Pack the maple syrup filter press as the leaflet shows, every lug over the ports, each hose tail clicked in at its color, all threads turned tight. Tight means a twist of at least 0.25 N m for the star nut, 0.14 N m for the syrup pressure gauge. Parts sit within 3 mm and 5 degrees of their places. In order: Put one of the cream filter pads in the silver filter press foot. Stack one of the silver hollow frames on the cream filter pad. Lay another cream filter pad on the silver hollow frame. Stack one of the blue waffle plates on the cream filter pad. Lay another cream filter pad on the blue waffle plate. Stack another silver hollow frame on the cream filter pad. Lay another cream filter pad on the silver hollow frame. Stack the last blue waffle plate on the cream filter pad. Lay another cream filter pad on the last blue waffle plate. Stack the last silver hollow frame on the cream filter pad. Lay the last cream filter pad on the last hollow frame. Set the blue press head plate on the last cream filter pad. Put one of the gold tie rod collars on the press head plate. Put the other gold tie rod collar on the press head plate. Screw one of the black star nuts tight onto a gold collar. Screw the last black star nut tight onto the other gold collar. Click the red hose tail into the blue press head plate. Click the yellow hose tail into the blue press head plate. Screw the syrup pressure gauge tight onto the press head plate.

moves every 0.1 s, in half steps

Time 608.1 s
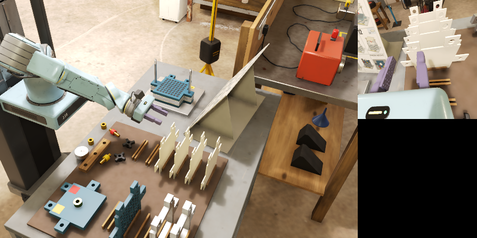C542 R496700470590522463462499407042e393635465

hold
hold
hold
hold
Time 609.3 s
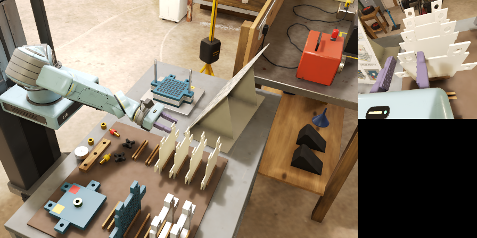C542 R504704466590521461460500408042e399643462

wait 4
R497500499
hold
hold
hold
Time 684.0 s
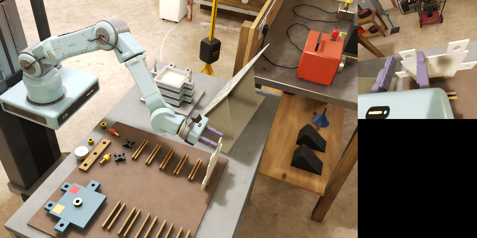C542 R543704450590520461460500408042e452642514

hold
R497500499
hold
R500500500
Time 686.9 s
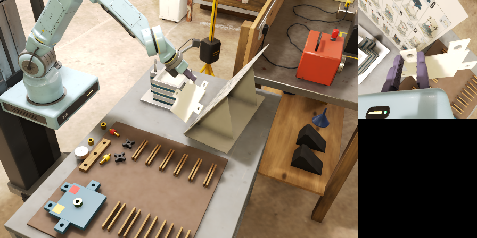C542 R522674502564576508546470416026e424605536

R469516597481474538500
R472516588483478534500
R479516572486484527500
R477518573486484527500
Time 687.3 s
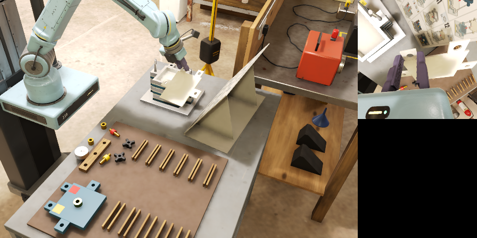C542 R516677520543590506566474429026e424604548

R469520590482482532500
R464522605478480537500
R463522610478478540500
R464520609478478540500
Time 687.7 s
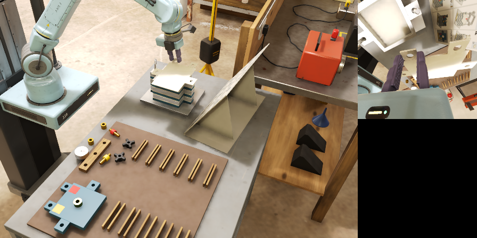C542 R508681542517598497581484444026e424606562

R464520609478480540500
R468518596479482534500
R476514567485488526500
R489506531494494513500
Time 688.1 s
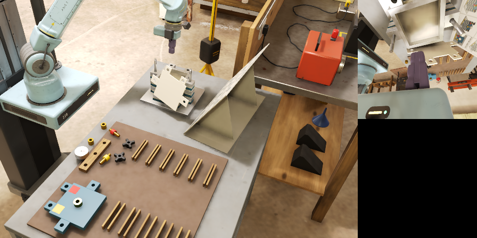C542 R501685561494598483590497457000e426610574

hold
hold
R500500500
hold
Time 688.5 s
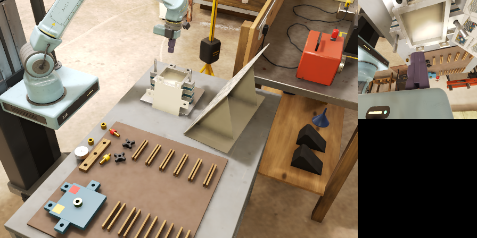C542 R501685562493598482591499458000e427611575

hold
R498502489513500494540
R495506477527500490540
R491508463539500487540
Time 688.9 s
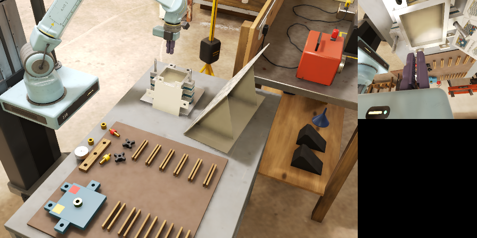C542 R501685560496600492591500458010e426608571

R493512462544498484532
R492510465540500485500
R494510471535500488500
R493512474533498489500
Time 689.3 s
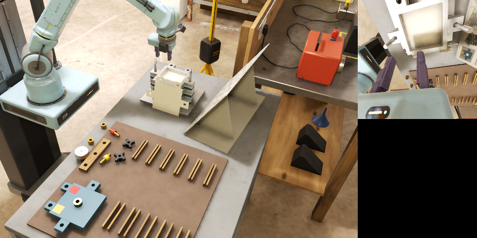C542 R499688553507597522591503458042e423604557

R493512469532498487500
R490514469535500485500
R490516469537500484500
R491516470533500484500
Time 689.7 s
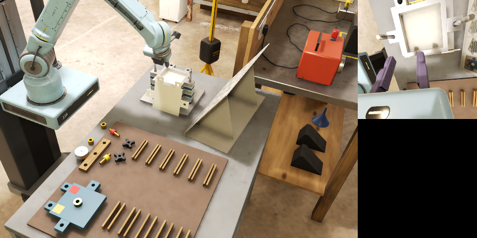C542 R497691546517587547592504460042e423604545

R490516476529500486500
R488522477533500484500
R486528473539502480500
R485530472543502478500
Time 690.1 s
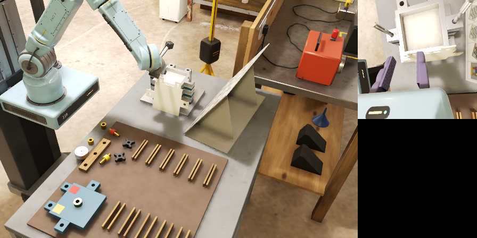C542 R495696540528569567592502460042e425607532

R484530475543502478500
R488526477535502481500
R491518482525502484500
R496508493514500492500
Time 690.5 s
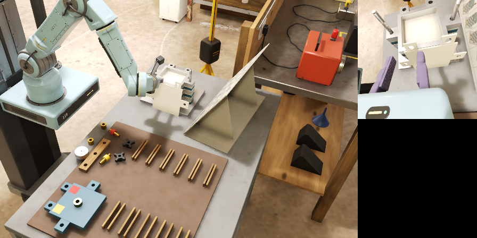C542 R492701535537544581591500459042e429614517

R499502498
hold
hold
R506510513
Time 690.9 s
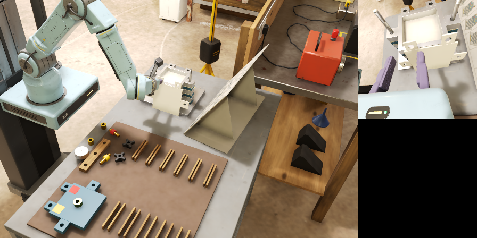C542 R492702535537542582591499459042e430615516

R511520526
R514520529501502502500
R513514525
R509512522500500500500
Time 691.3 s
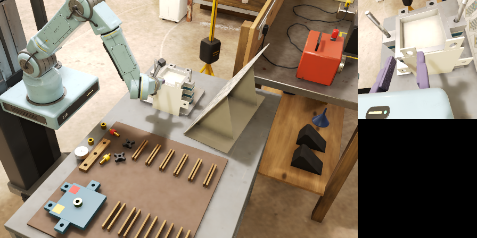C542 R495705540538542582591500458042e433617518

R509512518
R505506511
hold
hold
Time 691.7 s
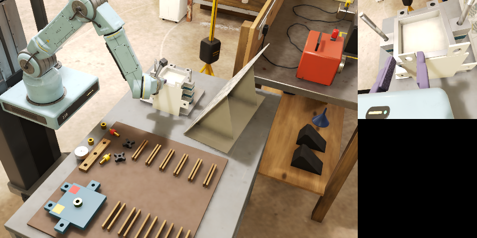C542 R496707543538542582591500458042e435618519

hold
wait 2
R500500500500500500460
R500500500500500500460
R500500500500500500460
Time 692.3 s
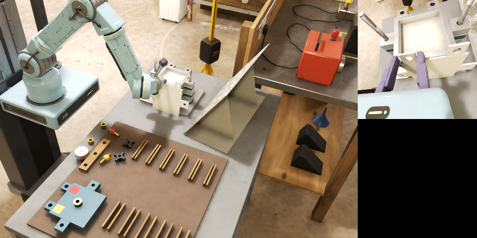C542 R496707543538542582591500458029e435617519

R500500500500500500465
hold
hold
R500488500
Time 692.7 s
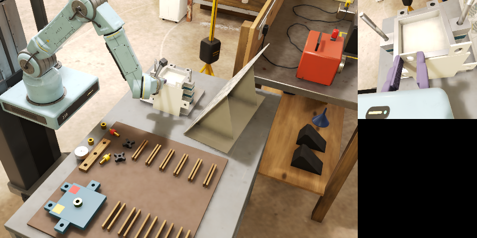C542 R496707543538542582591500458027e435617519

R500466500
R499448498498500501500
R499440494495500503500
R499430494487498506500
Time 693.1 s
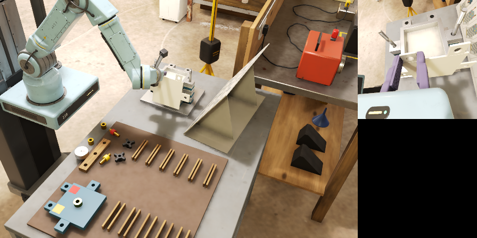C542 R495695542537546581591501458028e429612522

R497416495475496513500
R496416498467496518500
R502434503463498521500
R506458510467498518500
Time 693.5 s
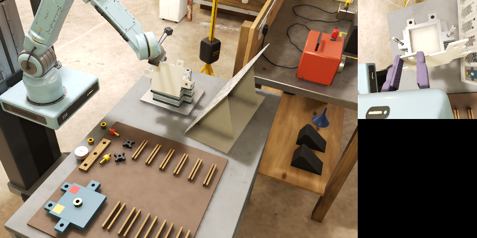C542 R495679542527568568592503460027e418602533

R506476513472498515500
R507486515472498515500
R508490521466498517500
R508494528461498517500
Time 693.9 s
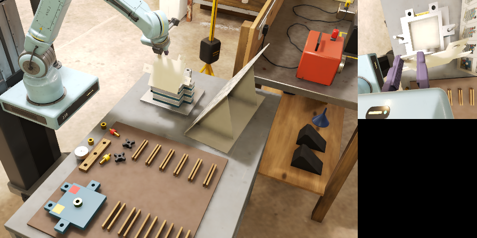C542 R497676546517586549592505461026e416600541

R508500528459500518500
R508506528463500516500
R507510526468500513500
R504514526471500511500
